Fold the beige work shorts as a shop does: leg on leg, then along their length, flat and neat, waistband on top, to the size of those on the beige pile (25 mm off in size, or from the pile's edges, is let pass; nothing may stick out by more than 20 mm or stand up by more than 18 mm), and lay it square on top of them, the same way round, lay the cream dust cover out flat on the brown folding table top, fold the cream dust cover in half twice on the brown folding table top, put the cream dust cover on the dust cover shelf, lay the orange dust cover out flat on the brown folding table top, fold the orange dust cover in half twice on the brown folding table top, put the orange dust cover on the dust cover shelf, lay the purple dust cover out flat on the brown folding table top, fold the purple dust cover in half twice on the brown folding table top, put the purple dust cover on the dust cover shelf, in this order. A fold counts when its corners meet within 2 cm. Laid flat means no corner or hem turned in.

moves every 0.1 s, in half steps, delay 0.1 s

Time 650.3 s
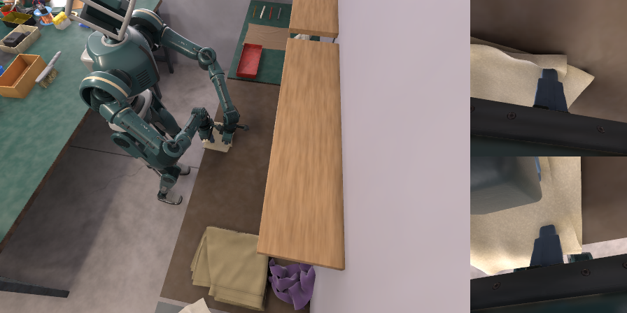C559 R472785443521598496482500402000e438709377 L490785441487599503482501402000e469697500

L495502491
hold
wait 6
R498504497 L499502498
R498504492 L499502494
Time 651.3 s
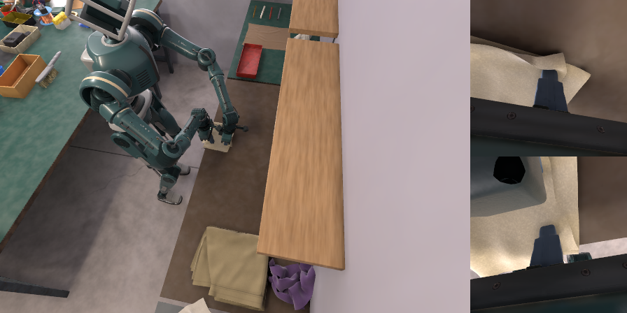C559 R472785443521598496482500402000e438709376 L489785440487599503482501402000e469697500

R497502490 L498502492
R497502490 L497502490
R498504492 L497502490
R498504492 L497502490
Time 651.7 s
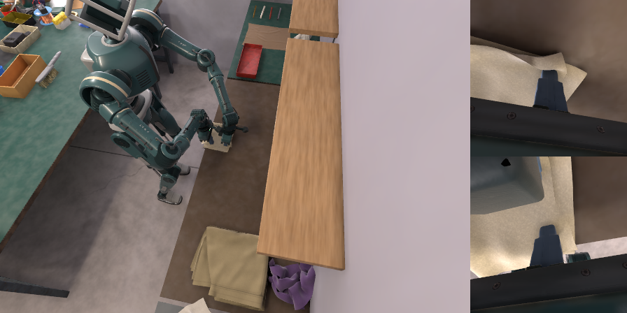C559 R471785441521598496482500402000e437709375 L489785439487599503482501402000e468698498

R497502490 L498502492
R497502490 L498502492
R498504489 L497502490
R499504491 L497502490
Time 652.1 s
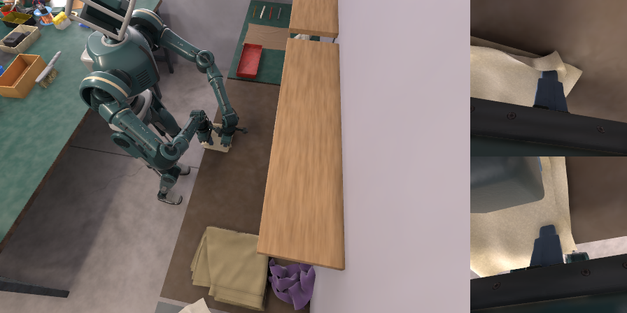C559 R471785440521598496482500402000e436708373 L489785437487599503482501402000e467698496

R497502490 L498502492
R497502490 L498502492
R498502492 L496502493
hold
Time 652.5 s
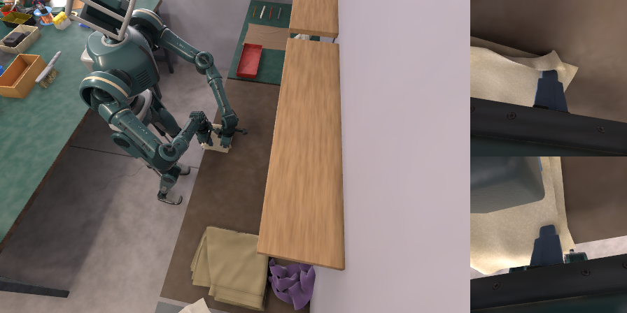C559 R470785438521598496482500402000e436708372 L488785435487599503482501402000e466698495

hold
hold
R501496497 L502494499
R499488498 L503484498
R500478500 L509474499
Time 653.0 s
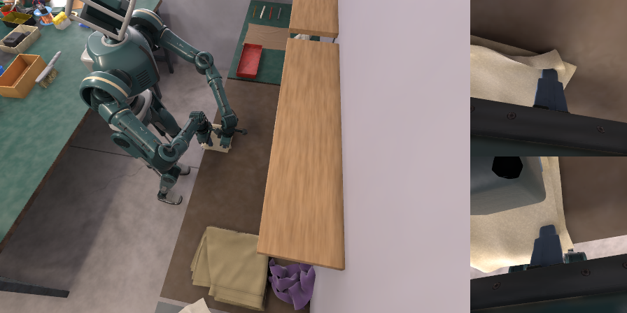C559 R470783438521598496482500402000e435708372 L488783435487599503482501402000e466698495

R497472499 L513468502
R495470496 L518468503
R494474494 L522474506
R494478494 L524478509
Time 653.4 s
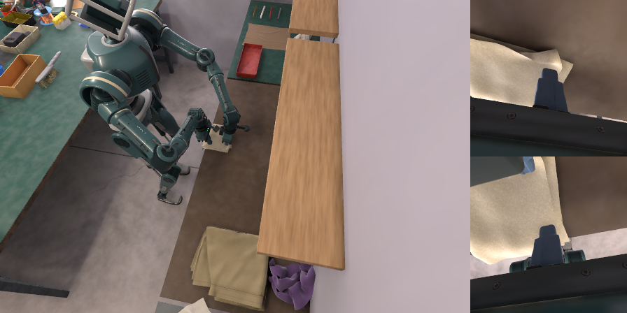C559 R469777437521598496482500402000e435705370 L492777436487599503482501402000e468694496

R494480494 L521480509
R495486496 L515484505
R496490498 L510490506
L506496503
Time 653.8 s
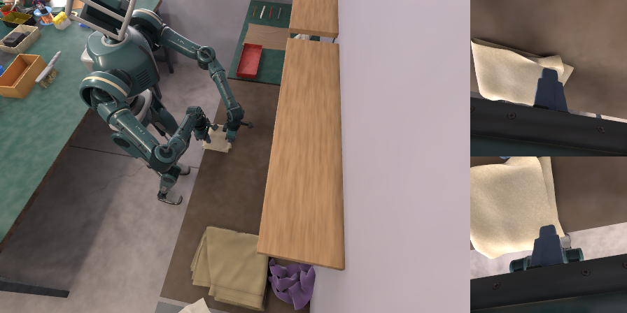C559 R468774436521598496482500402000e435704368 L495774437486599503482501402000e469693497

hold
hold
hold
R500500500 L498508501
L497518499499500503500
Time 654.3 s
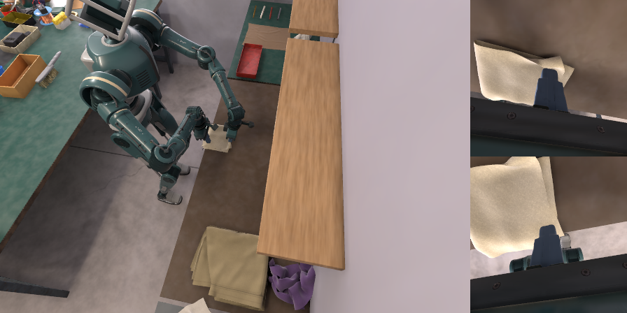C559 R468774436521598496482500402000e435703368 L496774438487599503482501402000e469693497

L496528500
L493534500500500504500
L494534501
L495528499501500502500
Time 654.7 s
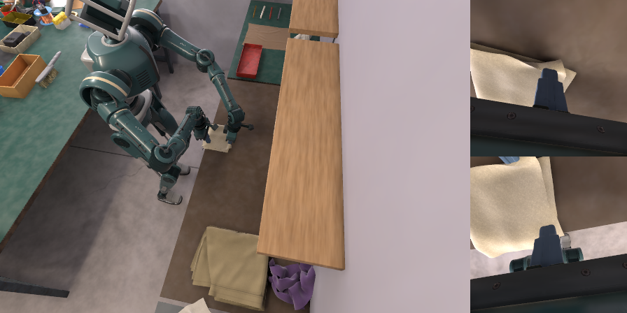C559 R468774436521598496482500402000e435703368 L494780438484599503482500402000e466698495

L497522499501500502500
L498516501
hold
L500502500
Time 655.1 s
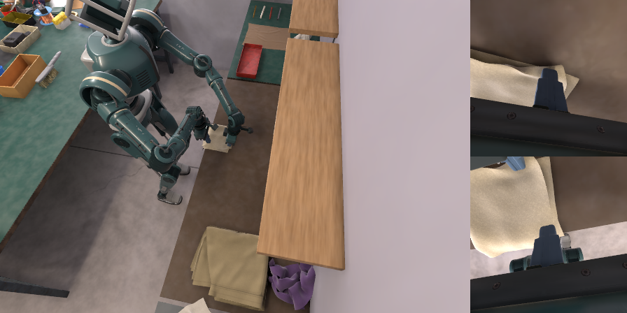C559 R468774436521598496482500402000e435703368 L494784438483598503482500402000e464701493

hold
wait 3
L500502500
hold
L500504500
